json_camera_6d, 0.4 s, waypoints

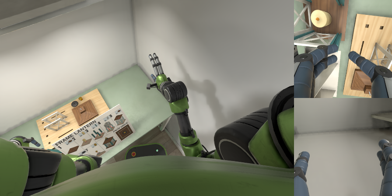R 32 -168 673, -38 -80 47, -3 -50 -87, 126, tips 0 -75 146, 12 74 147, -12 74 147. L -626 288 712, 3 48 88, -58 -71 40, 20, tips 0 19 145, 12 -18 147, -12 -18 146. Base. Head -8 64. Camera 977, 0 -44 -90
{"right": {"position": [0.032, -0.168, 0.673], "rotation": [-0.923, 0.346, -0.169, -0.028, -0.498, -0.867], "gripper": 0.126, "thumb": [0.000, -0.075, 0.146], "index": [0.012, 0.074, 0.147], "middle": [-0.012, 0.074, 0.147]}, "left": {"position": [-0.626, 0.288, 0.712], "rotation": [-0.815, 0.519, -0.256, -0.579, -0.710, 0.401], "gripper": 0.020, "thumb": [0.000, 0.019, 0.145], "index": [0.012, -0.018, 0.147], "middle": [-0.012, -0.018, 0.146]}, "base": [0.000, 0.000, 0.000], "head": [-0.138, 1.118]}

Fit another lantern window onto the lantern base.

{"right": {"position": [0.031, -0.168, 0.673], "rotation": [-0.923, 0.346, -0.169, -0.028, -0.498, -0.867], "gripper": 0.126, "thumb": [0.000, -0.075, 0.146], "index": [0.012, 0.074, 0.147], "middle": [-0.012, 0.074, 0.147]}, "left": {"position": [-0.654, 0.159, 0.807], "rotation": [-0.823, 0.511, -0.249, -0.568, -0.740, 0.360], "gripper": 0.020, "thumb": [0.000, 0.019, 0.145], "index": [0.012, -0.018, 0.147], "middle": [-0.012, -0.017, 0.146]}, "base": [0.000, 0.000, 0.000], "head": [-0.139, 1.115]}
